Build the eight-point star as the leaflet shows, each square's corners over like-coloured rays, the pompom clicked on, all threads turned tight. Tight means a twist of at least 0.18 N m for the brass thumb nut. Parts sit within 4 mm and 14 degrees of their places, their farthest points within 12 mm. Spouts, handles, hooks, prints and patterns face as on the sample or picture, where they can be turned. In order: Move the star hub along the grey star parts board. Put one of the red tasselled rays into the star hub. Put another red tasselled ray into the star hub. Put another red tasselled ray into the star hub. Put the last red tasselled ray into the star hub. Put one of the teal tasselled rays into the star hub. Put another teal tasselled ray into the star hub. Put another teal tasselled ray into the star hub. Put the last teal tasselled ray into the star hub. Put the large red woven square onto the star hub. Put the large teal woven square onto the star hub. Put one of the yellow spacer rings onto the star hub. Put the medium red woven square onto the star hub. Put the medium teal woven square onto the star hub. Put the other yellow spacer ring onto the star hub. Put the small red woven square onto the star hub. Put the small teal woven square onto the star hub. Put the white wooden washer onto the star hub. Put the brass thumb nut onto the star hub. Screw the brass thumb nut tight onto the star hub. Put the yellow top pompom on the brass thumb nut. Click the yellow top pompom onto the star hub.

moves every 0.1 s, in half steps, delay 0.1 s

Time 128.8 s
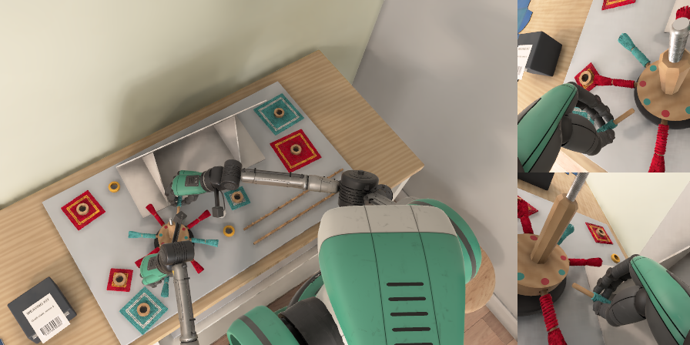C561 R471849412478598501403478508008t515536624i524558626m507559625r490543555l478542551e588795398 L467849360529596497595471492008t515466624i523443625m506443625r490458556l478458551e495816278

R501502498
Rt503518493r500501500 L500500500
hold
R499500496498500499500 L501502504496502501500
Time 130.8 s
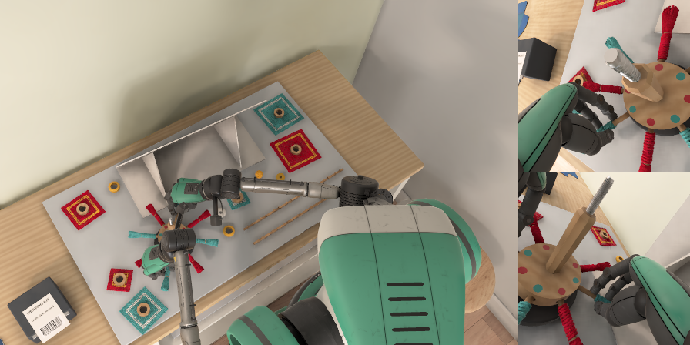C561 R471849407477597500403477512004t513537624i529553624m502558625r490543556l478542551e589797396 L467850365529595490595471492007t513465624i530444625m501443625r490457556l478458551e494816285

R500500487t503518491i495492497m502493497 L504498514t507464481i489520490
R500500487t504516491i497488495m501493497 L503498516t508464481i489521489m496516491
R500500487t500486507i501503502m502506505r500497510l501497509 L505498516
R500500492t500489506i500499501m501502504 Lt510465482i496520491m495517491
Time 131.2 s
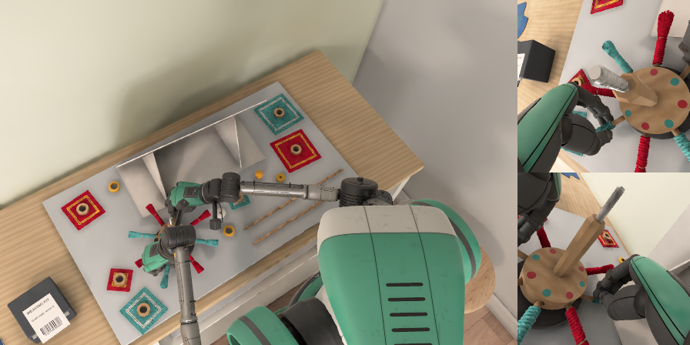C561 R471849404477597499403477512000t515554619i523551624m505550621r490543556l478542551e589798395 L467850367529595490595470492006t512464624i522443625m510443625r490457556l478458551e494816288

Rm501501503
Rt500498501i498495498m501500500
Rt501512494i496488495m500494496r500501498l500501498 L502498501500500500500i490521489m495518490
Rt503523485i495483492m499489493r500500497l501500497
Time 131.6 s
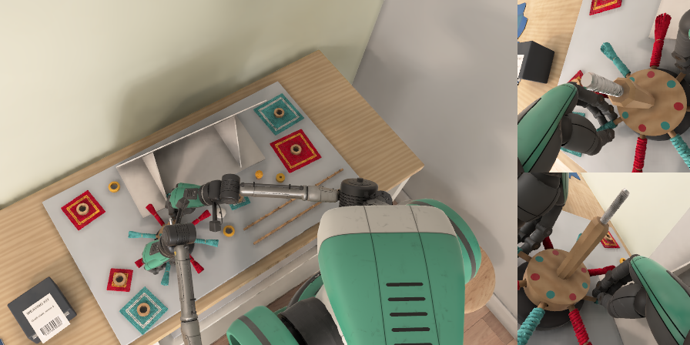C561 R470849403477597499403477512000t516552621i524553626m506549623r490540566l479539560e589799395 L467850368529595490595470492006t515465624i530444625m510443625r490457556l478458551e494815289

Rt503524484i495482492m498488493r500500497l501500497 Lt508464482i490522489
Rt502523484i496482492r500500497l501501497 Li493521490m502518490
Rt501522484r500500497l501500498
R498498499t500521484i498481492m496491494l500500498
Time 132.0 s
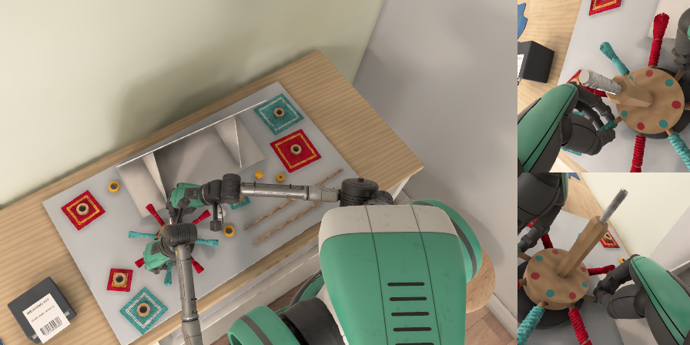C561 R471849403477597499403477512000t518551620i521557627m507547622r490540561l479540555e589799395 L468850368529595490595470492007t516465624i526444625m504444625r490457556l478458551e494816289

R498494506499498496500t498508492i504490496m497500499r500500501l501500501
R499490510501498490500t495485500i502507501m497515504r500500502l500500502 L499500502t506463481i492522489m500516491
R499488516502498486500t495471503i499520503m497522505l500499503
R499488516501498484500t496472504i501518503r500500502
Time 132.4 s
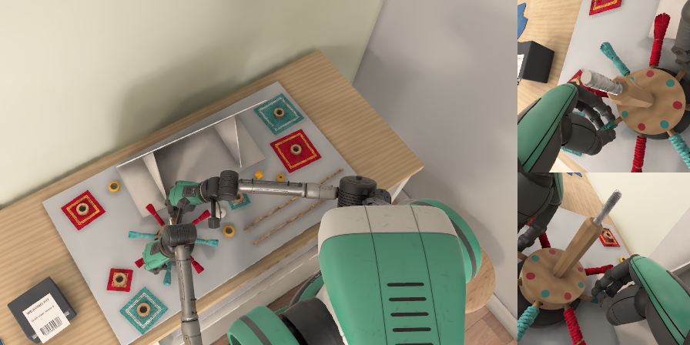C561 R471848404480598500403480511000t517550617i527553626m505548621r490540562l479540556e587797396 L467850368529595490595470492007t516465624i526444625m503444625r490457556l478458551e494816289

R498484518501498484500t499483503i500510501m500511502r500500502l500500502 Li497520491m504518490
R498484514501496484500t500495501i498502499r500500502l500500502
R500488515500496485500t501500502m501501500r500500502 Lt505463481i499519491m502517490
R498490512501498490500r500500502l500500501 Li501517492m498514493
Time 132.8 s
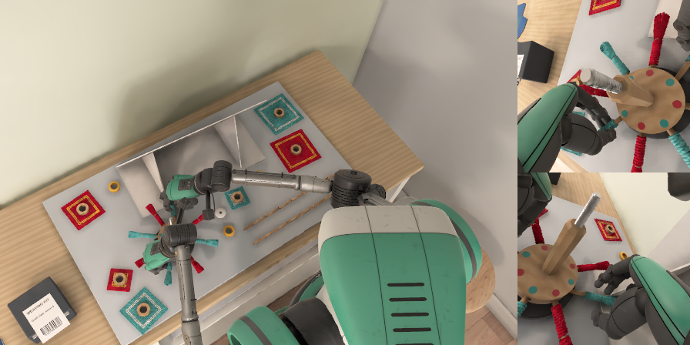C561 R471845408493600500401493508031t514523622i526570628m504569627r490540565l479539559e583792397 L467850368529595490595470492006t518466625i519444625m507445624r490457556l478458551e494816289

Ri499499499
R499498502501500498500t501501500m501500499
Lt503463481i497519491m501516491
hold
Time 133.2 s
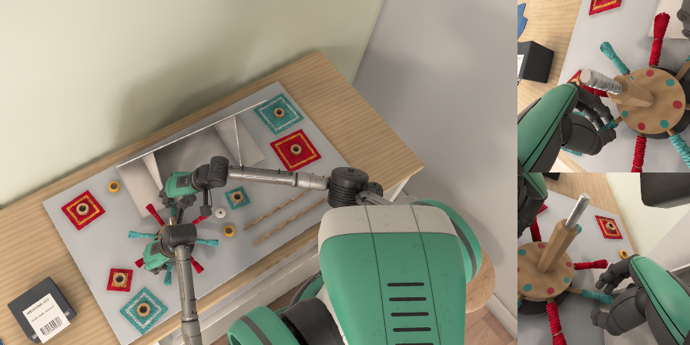C561 R471845409496600501400496508030t514524624i524569626m505569626r490540566l479539559e580790398 L467850368529595490595470492007t517466624i524444625m503444625r490457556l478458551e494816289

R498502499499496502500t500501501i500499500m500499500 Li495520490m503517490
R492510498498486506500t501500501i499497499m500498500
R484520497497472510500t500498501i499498499m500499500
R478530497498460514500t500501500 Lt503462481i499518492m503517490
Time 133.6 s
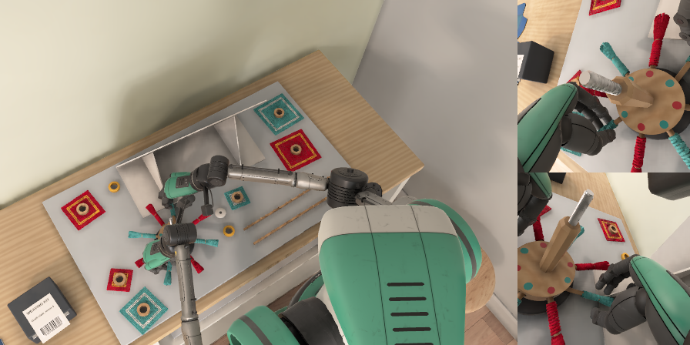C561 R470845409495600500400495504028t515525624i524567626m506568626r490540566l479539559e580790397 L467850368529595490595470492007t516466624i521444625m502445624r490457556l478458551e494815289

R476534497499460516500t500507499i500497499m500497499r500500499l500500499
R482538497498472512500t500503500i500501500m500499500r499500500l501500500 Lt502462481i501517492m502516491
R492536498500486506500m501500500r499500500e474494481 Lm500515492
R498532499r500500501l500500501e484494491
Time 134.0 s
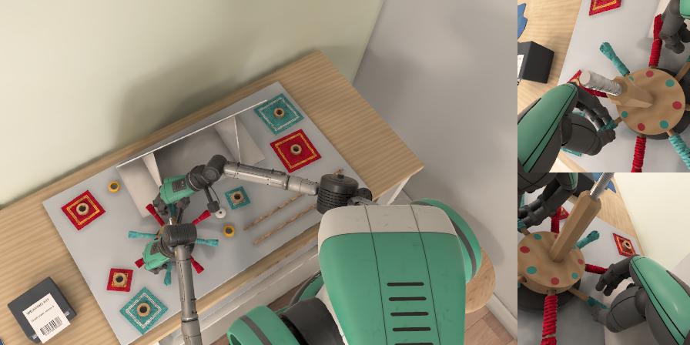C561 R465853408486599496403485479023t515528624i523566625m506566625r490540566l479539559e573790392 L467850368529595490595471492007t516466624i522444625m504445625r490457556l478458551e494815289

R501524503t500503500i500497500m500496500e489496494 Lt501463481i496519491m501516491
Rt500505500i500496500m500495500
R500502500i500496500m500495500 Li494519491m500514492
Rt500504500i500496500m500495500 Li490520490m496511495
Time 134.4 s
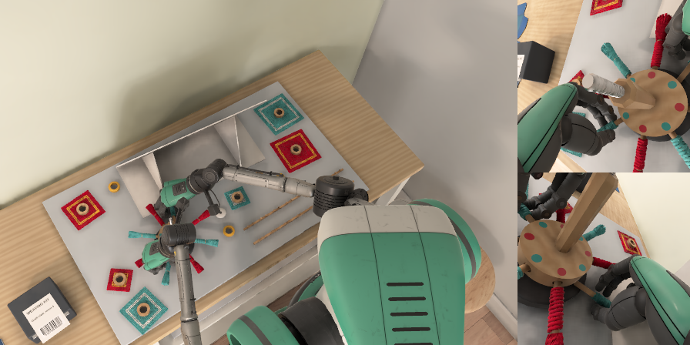C561 R465857408485599496404485478017t515531624i523564625m506562625r490540566l478539560e570789391 L467850368529595490595471493006t515466624i529445625m510444625r490457556l478458551e494815289

Rt500504500i500496500m500495500 Lt504463481i492520490
Rt500504500i500495500m500495500 Lt507464482i496520490m495514493
Rt500504500i500495500m500495500 Lm496517491
Rt500504500i500495500m500494500 Lm498518490
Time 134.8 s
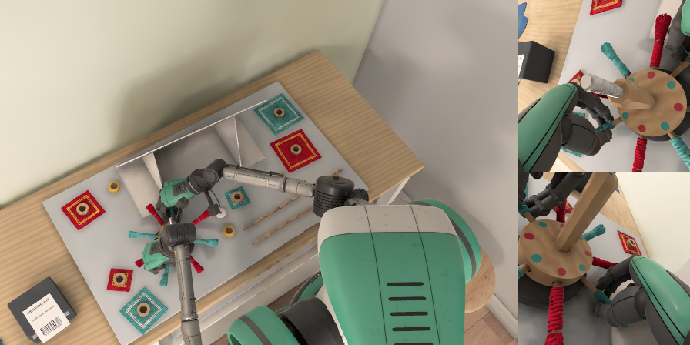C561 R465857408485599497404485478007t515535624i523559625m507557626r490540566l478539560e570789391 L467850368529595490595471493006t511464623i522443625m506442626r490457556l478458551e494815289

Rt500504500i500495500m500495500 Lt509465483i498520491m500520489
Rt500504500i500495500
Rt500505500i500495500 Lm495516491
Rt500503499i500498499m500498499r500500499l500500499 Lt509465482i496521490
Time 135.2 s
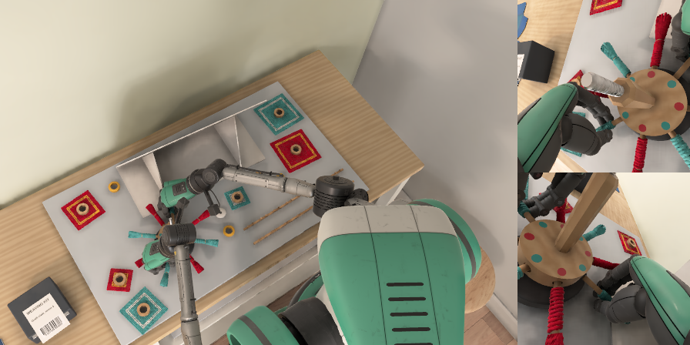C561 R465857408485599497404485478000t515539625i524553626m507551626r490540566l478539560e570789391 L467850368529595490595470493006t512464624i524443625m509442626r490457556l478458551e494816289

Rt501510496i499495497m499495497r500500497l501501498 Lm498518490
Rt502516493i498493496m499492496l501500497 Lm501520488
Rt502516493i498493497r500500497l501501497 Li497521490m504521488
Rr500500497
